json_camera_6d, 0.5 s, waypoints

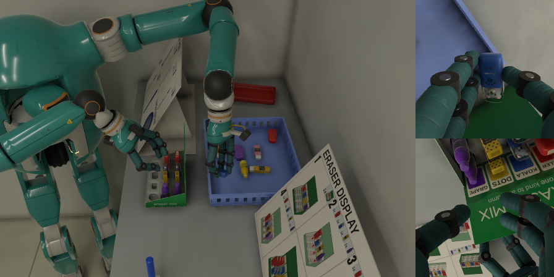R -132 56 1031, 61 57 55, 18 -77 61, 29, tips 0 -23 145, 12 23 147, -12 23 147. L 39 78 1041, 6 87 48, -58 42 -70, 20, tips 0 25 145, 12 -13 156, -12 -10 156. Base. Camera 862, 2 -76 -65
{"right": {"position": [-0.132, 0.056, 1.031], "rotation": [-0.772, 0.268, 0.576, 0.184, -0.774, 0.606], "gripper": 0.029, "thumb": [0.000, -0.023, 0.145], "index": [0.012, 0.023, 0.147], "middle": [-0.012, 0.023, 0.147]}, "left": {"position": [0.039, 0.078, 1.041], "rotation": [0.813, 0.240, -0.530, -0.580, 0.421, -0.698], "gripper": 0.020, "thumb": [0.000, 0.025, 0.145], "index": [0.012, -0.013, 0.156], "middle": [-0.012, -0.010, 0.156]}, "base": [0.000, 0.000, 0.000]}

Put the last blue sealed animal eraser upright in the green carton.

{"right": {"position": [-0.100, 0.074, 0.947], "rotation": [-0.460, -0.374, 0.805, 0.659, -0.752, 0.027], "gripper": 0.029, "thumb": [0.000, -0.023, 0.145], "index": [0.012, 0.023, 0.147], "middle": [-0.012, 0.023, 0.147]}, "left": {"position": [-0.002, 0.092, 0.983], "rotation": [0.986, -0.021, 0.163, 0.163, 0.250, -0.954], "gripper": 0.005, "thumb": [0.000, 0.019, 0.143], "index": [0.012, -0.008, 0.155], "middle": [-0.012, -0.008, 0.156]}, "base": [0.000, 0.000, 0.000]}
